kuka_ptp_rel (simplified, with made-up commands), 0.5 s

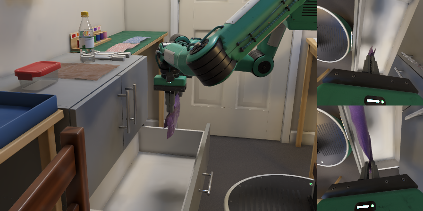R joints 13 2 -25 97 7 -109 116, 503 -96 694, 0 -1 -100, 100 1 0, 8. L joints 46 30 -76 99 52 -86 -25, 499 106 695, -1 0 -100, 100 1 -1, 2. Torso joints 628. Base. Camera 258 1330 1127, 21 -92 -32, -97 -23 0

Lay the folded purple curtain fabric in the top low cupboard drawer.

R: PTP_REL {A1 -0.04, A2 0.03, A3 -0.06, A4 0.19, A5 0.03, A6 -0.13, A7 0.08}
R: GRIP(4.3)
L: PTP_REL {A1 0.01, A2 0.03, A3 0.12, A4 0.00, A5 0.04, A6 -0.08, A7 -0.10}
L: GRIP(0.0)
SET_torso({t1 -45.3})
